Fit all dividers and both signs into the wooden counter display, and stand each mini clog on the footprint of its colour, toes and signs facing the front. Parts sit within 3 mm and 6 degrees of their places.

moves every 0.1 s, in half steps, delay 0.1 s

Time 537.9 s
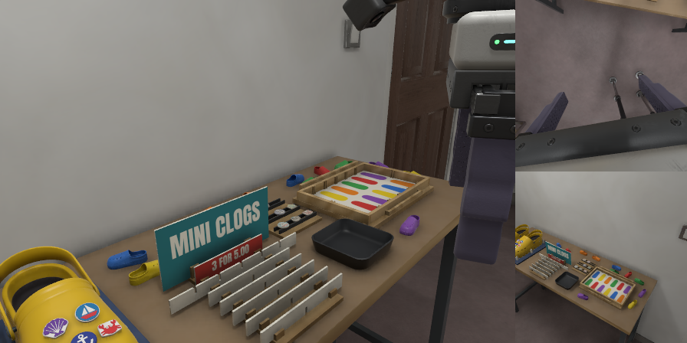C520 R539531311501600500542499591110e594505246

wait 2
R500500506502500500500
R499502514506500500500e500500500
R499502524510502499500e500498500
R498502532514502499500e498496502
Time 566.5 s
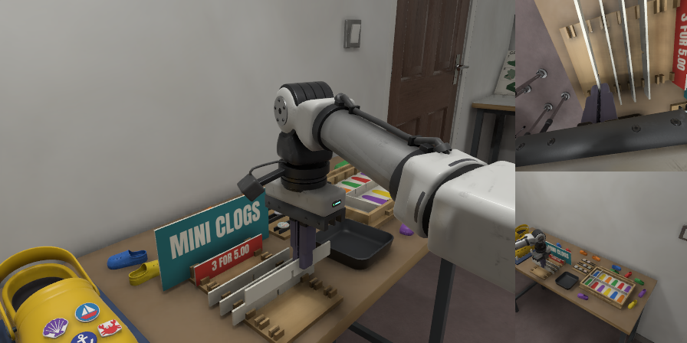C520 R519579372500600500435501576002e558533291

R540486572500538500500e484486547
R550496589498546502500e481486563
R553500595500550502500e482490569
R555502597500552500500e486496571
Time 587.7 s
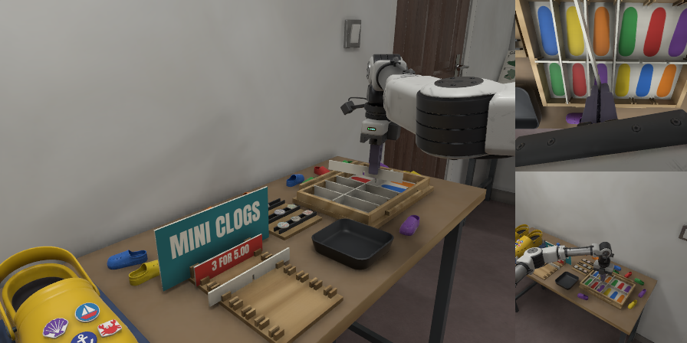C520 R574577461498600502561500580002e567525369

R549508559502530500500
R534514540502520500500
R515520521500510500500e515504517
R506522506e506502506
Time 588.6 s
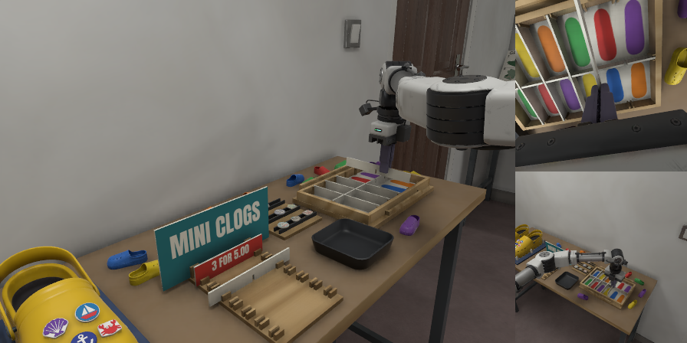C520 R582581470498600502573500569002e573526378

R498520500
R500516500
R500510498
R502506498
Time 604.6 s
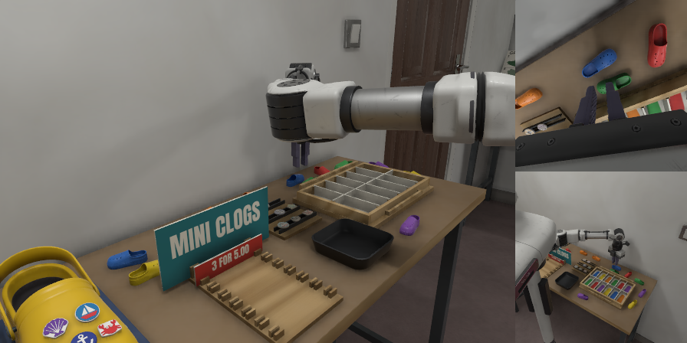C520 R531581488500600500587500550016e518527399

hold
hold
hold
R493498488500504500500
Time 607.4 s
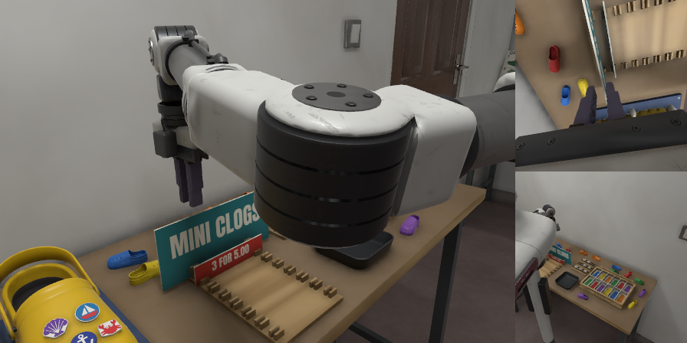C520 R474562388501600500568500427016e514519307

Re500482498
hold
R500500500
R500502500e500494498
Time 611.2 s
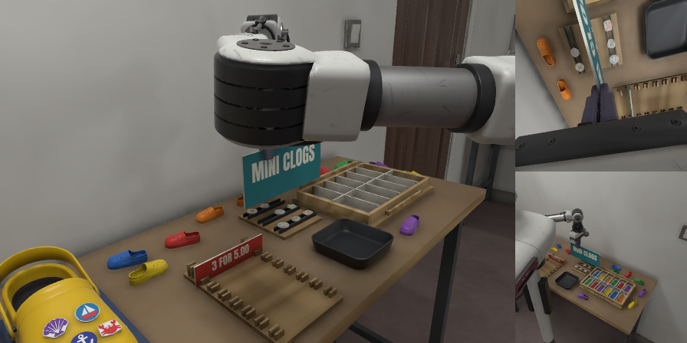C520 R510557434501600500568499427002e503511344

R569498594e501494598
R571498592502500498500e507496600
R571500592e513498601
R569500592e519496599
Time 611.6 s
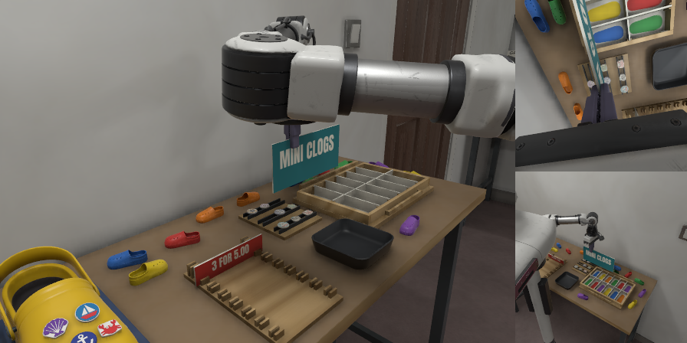C520 R525557453502600500568499427002e504510365

R569500592e525494597
R566500583e529492592
R556504571
R539510552
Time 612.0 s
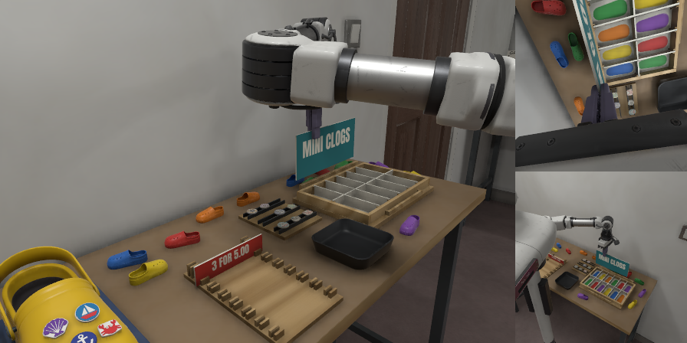C520 R539557470501600500568499427002e510509384

R523516529
R509514512
R502508504
hold
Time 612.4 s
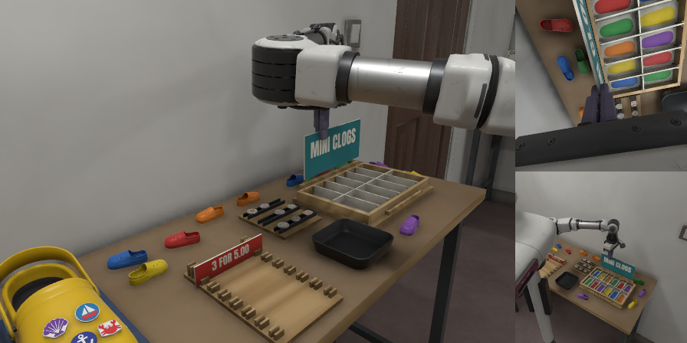C520 R542560475502600500568499427002e512511388

hold
hold
R500508498
R500516496502498500500
R500520498
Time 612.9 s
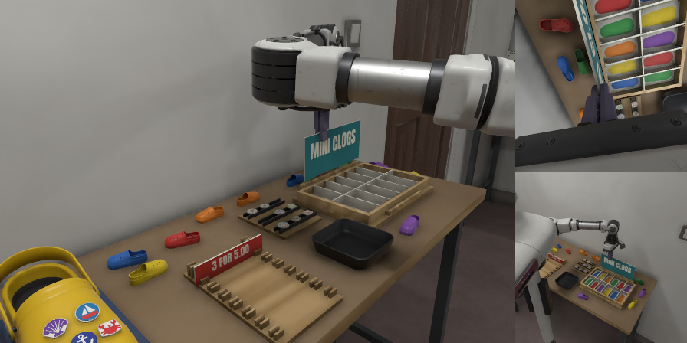C520 R542562474501600501569500427002e512512388

R500518500
R498514500500500498500
R498508500
R496506500502500498500
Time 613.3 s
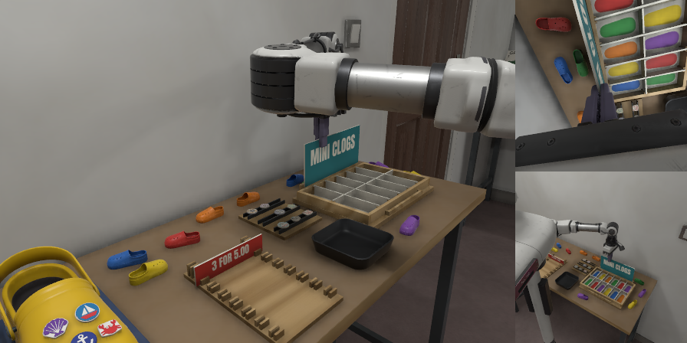C520 R542565474502600501569499428002e511514387

R498508500
R496508498
R496504496
R498504498
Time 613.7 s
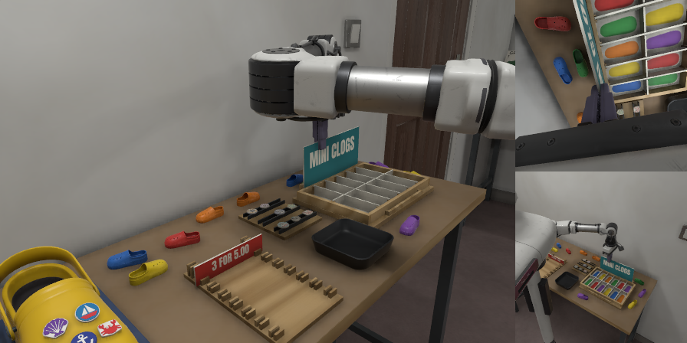C520 R541566474503600502569499427002e511515386

R502506502498500504500e504490506
R504512502496500504500
R504514502496500504500
R502514502
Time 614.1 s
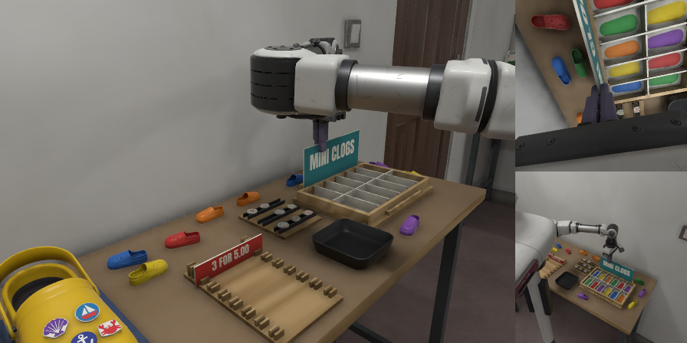C520 R542568474501600500569499427002e511514388

R500512500
R500510500
R500508500
hold
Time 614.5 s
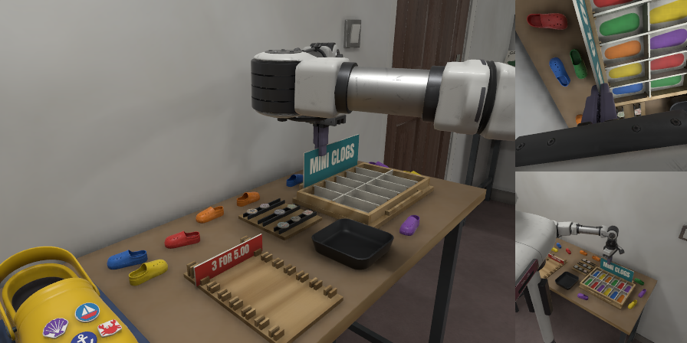C520 R542571474501600500569499427002e511515388

hold
R500500500500500500514
hold
hold
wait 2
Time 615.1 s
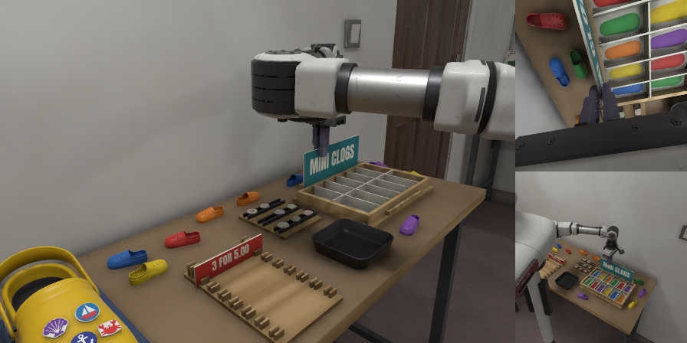C520 R542571474500600500569499427016e511515388

hold
R500498500
R500488500
R500474500
R500458498
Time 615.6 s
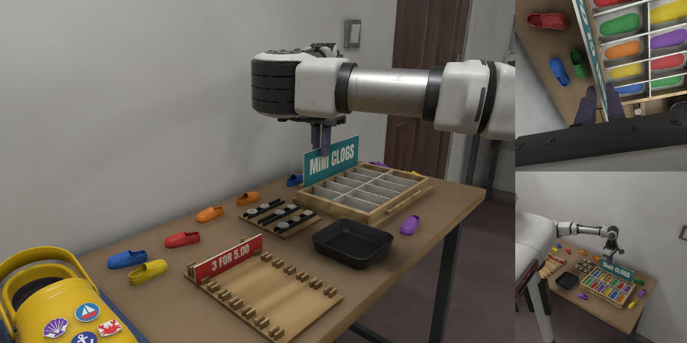C520 R542569474500600500569499427016e512514388

R496450492
R481462471e488480469
R465484444e475490439
R450502421e468498414
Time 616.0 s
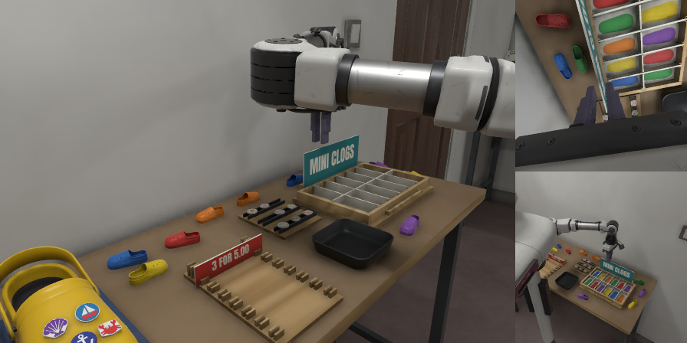C520 R539561470500600500569500427016e509511382

R443512409e469508402
R439518405e473516396
R439522405e479518393
R439524405e487514395
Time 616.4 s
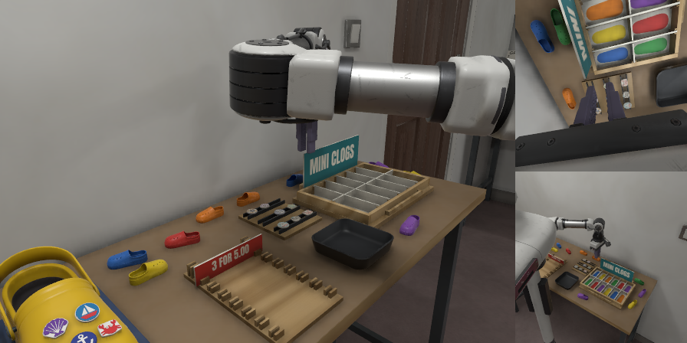C520 R527563451500600500569500427016e504513360

R439522405e493516394
R439522405e501516396
R439524405e507514398
R439526405e513516403
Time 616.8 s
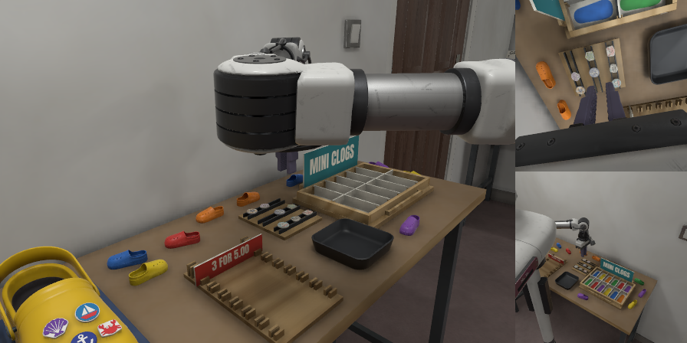C520 R514568431501600500569500427016e504517338

R439520405e517512405
R439524405e521512407
R439522405
R441524405498502500500
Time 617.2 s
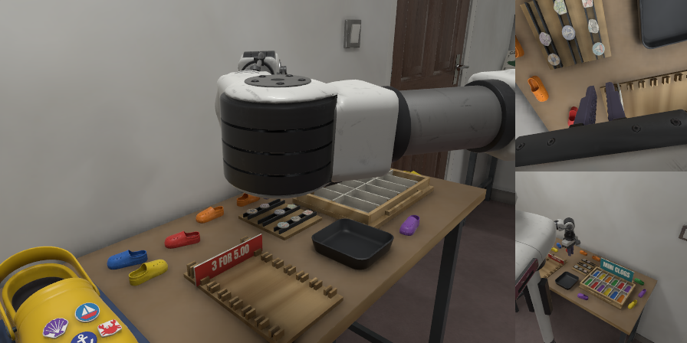C520 R501573411501600500569500427016e508520318

R443524409
R448524421e529508439
R457522436e524502453
R474522459
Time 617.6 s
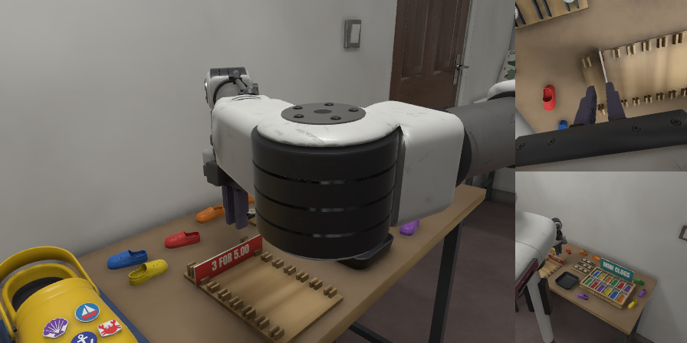C520 R490578394501600500568499427016e515522305

R487520479
R496512494
R498504498
hold
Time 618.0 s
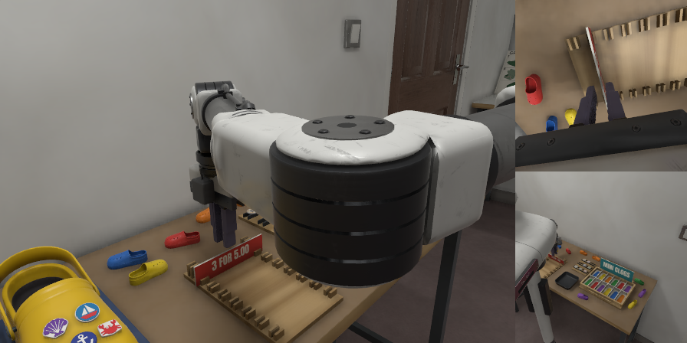C520 R487581389501600500568499427016e516523303

hold
R500508500
R500516500
R500524500
R500526500
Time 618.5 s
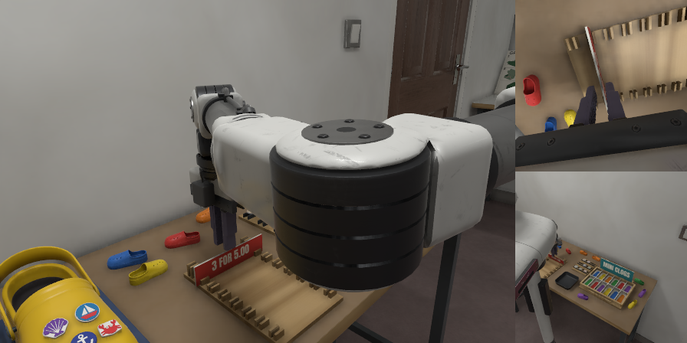C520 R487584389501600500568499427016e516525303

R500522500
R500514500
R500508500
hold
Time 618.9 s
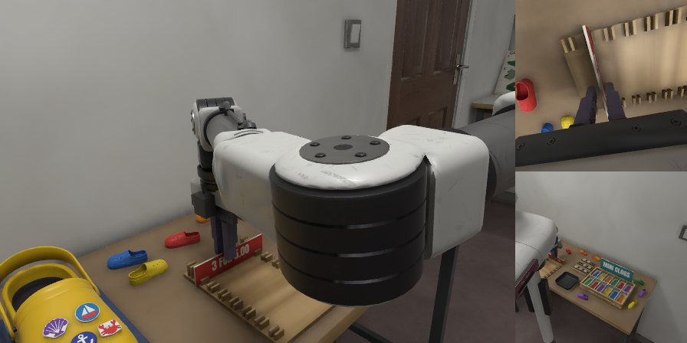C520 R487588389501600500568499427016e516527303

hold
R500500500500500500484
hold
hold
hold
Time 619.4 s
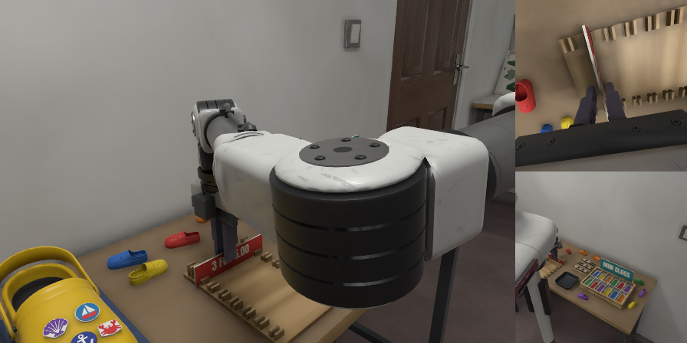C520 R487588389501600500568499427006e516527303

hold
hold
R500498500
R500486500
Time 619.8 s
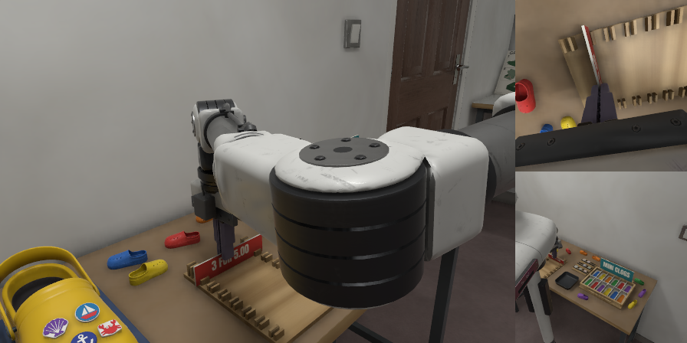C520 R487588389501600500568499427002e516527303

R500472500
R500454500
R502442502e498468500
R514444507e498470500
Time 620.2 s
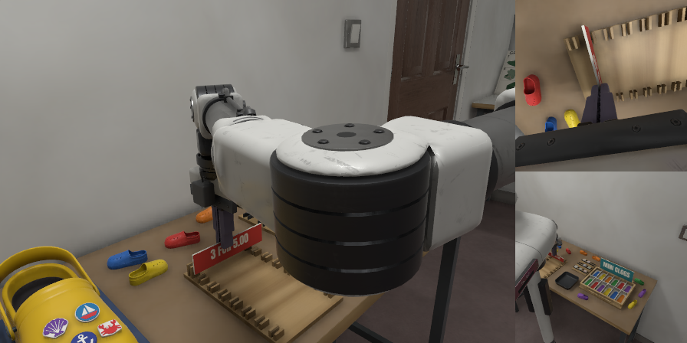C520 R487579389501600500568499427002e516523303

R529456516e496478506
R554476533e491486512
R578488546502500500500e487490525
R591498555
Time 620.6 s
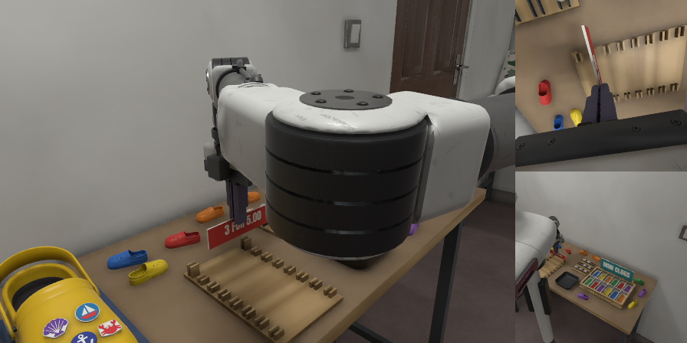C520 R498573396500600500568500427002e514519306

R595498557
R599500557500500498500
R599500557e473496561
R597502559502500498500e475494567
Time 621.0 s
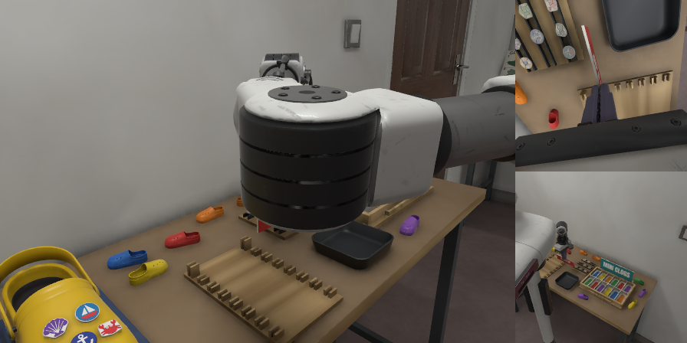C520 R518573407500600500568500427002e509519317

R597502559
R597500557
R597500557500500498500
R597500557
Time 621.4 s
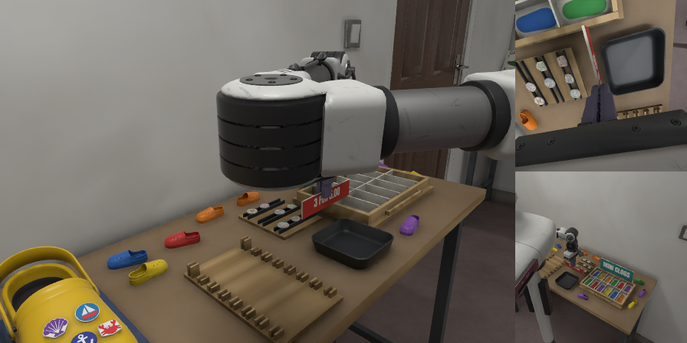C520 R539573419501600501568500427002e504519335

R597500557502500498500e491496606
R599500557502500498500e496494608
R599500557e504498616
R597500557500500498500e514498619
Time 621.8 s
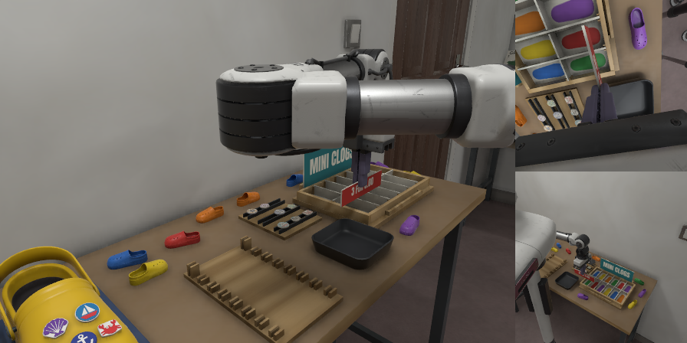C520 R560573431501600501568500427002e503518358

R595500557e520496615
R591500555502500498500e527500607
R584502548502500498500e531498596
R564508537
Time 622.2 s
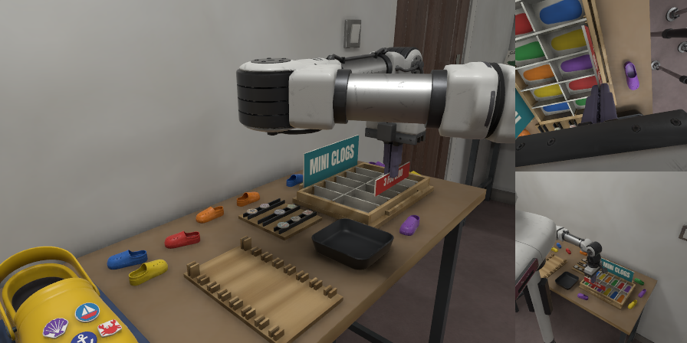C520 R579573442502600501568499427002e509517382

R543516524
R521520513
R508520504
R500512500
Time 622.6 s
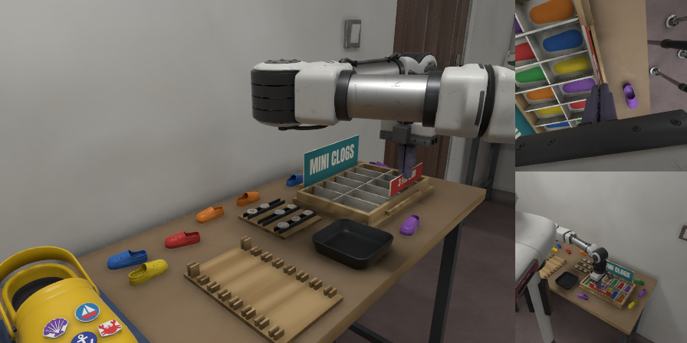C520 R585577446503600501569499427002e511519388

hold
hold
hold
R498510500
R498520498500498500500
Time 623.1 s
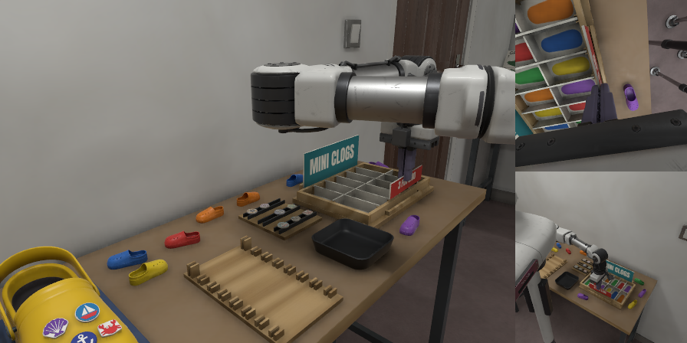C520 R584578445503600501568499427002e511520388

R498524498
R498522500
R498516502
R498512502
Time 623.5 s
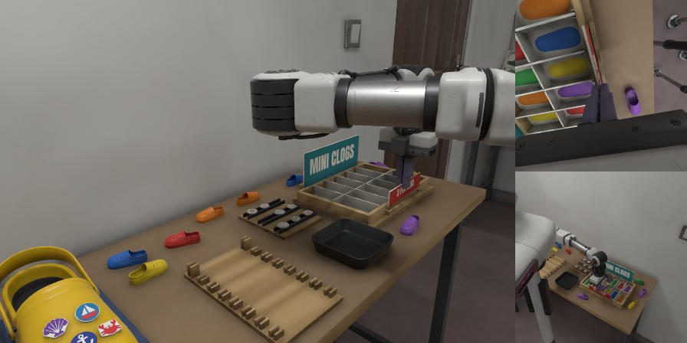C520 R584582445503600501569499428002e511522388

R500510502502500498500
R498508500
R496506498502500498500
hold
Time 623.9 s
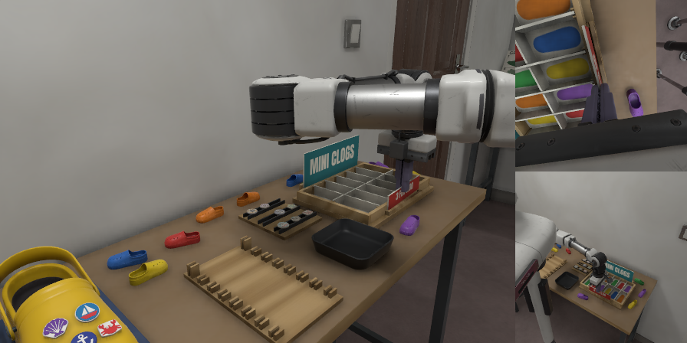C520 R584584445504600503569499428002e511524386

R500506500498500504500
R500508500496500506500
R500508502496500506500
R500506502496500504500
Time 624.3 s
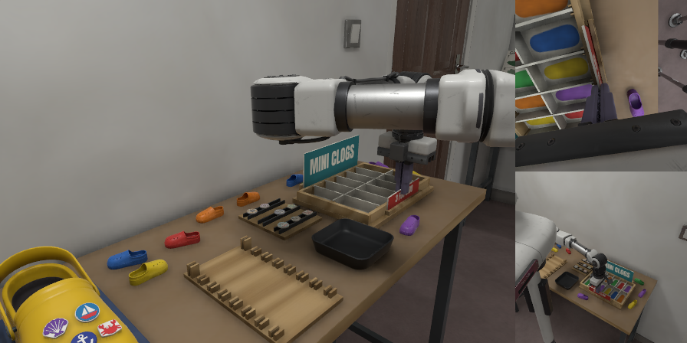C520 R584585445501600500569499427002e512524388

R502506502
R502506502
R500504500
hold
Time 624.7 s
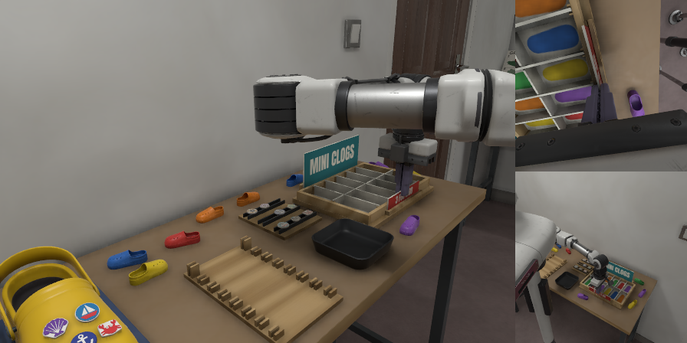C520 R584586446500600499569499427002e512524390

hold
hold
R500502500500500500514
hold
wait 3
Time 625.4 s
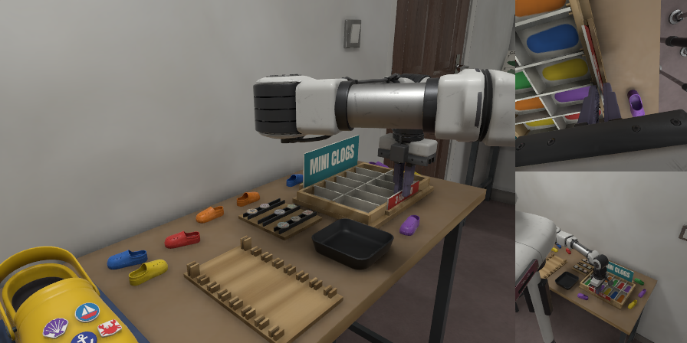C520 R584587445500600499569499427016e512524390

hold
R500492500
R500480500
R494466508500500498518e496478496
R479454519498500498500
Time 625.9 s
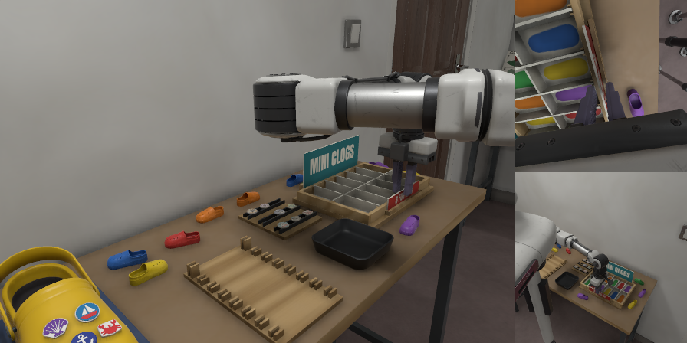C520 R584584446500600499569499427016e512522389

R460450536496500496500
R441452553494500494500
R431456565492500494500e502484504
R426456568492500494500
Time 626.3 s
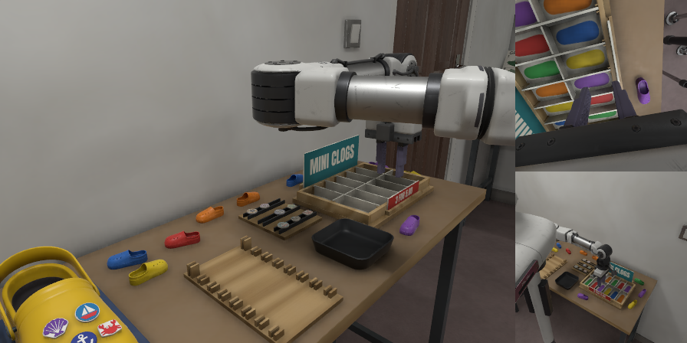C520 R574574454504600496569494428034e512518389

R428458568492502494500
R427460566492502494500e515484527
R431460563494500494500e517476529
R441468553496500496500
